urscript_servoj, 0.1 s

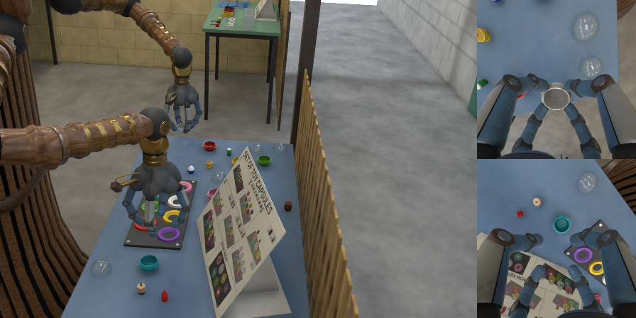R joints 80 81 -110 131 70 -81 -32, 465 -363 164, 0 0 -100, 7 100 0, 71, tips 0 -46 179, 45 0 179, 0 45 179, -45 0 179. L joints 82 78 -119 129 62 -76 81, 442 365 97, 0 0 -100, -89 -45 0, 49, tips 0 33 179, 34 0 178, 0 -35 179, -35 0 179. Torso joints 481. Base. Camera 668 -1421 950, 0 87 -49, 100 2 5
servoj([1.3941, 1.4203, -1.9257, 2.2840, 1.2192, -1.4125, -0.5554]) # right
rq_move(162) # right
set_thumb([0.000, -0.046, 0.179]) # right
set_index([0.045, 0.000, 0.179]) # right
set_middle([0.000, 0.045, 0.179]) # right
set_ring([-0.045, 0.000, 0.179]) # right
servoj([1.4236, 1.3694, -2.0816, 2.2569, 1.0757, -1.3204, 1.4158]) # left
rq_move(191) # left
set_thumb([0.000, 0.033, 0.179]) # left
set_index([0.034, 0.000, 0.178]) # left
set_middle([0.000, -0.035, 0.179]) # left
set_ring([-0.035, 0.000, 0.179]) # left
set_torso([0.481])
set_base([0.000, 0.000, 0.0000])

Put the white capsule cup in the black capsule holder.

servoj([1.4241, 1.3695, -2.0314, 2.2796, 1.1077, -1.3728, -0.5459]) # right
set_thumb([0.000, -0.045, 0.179]) # right
servoj([1.3215, 1.3813, -2.0439, 2.3094, 1.1018, -1.3615, 1.4018]) # left
rq_move(210) # left
set_thumb([0.000, 0.025, 0.175]) # left
set_index([0.024, 0.000, 0.174]) # left
set_middle([0.000, -0.023, 0.174]) # left
set_ring([-0.023, 0.000, 0.174]) # left
set_base([0.000, 0.000, 0.0004])
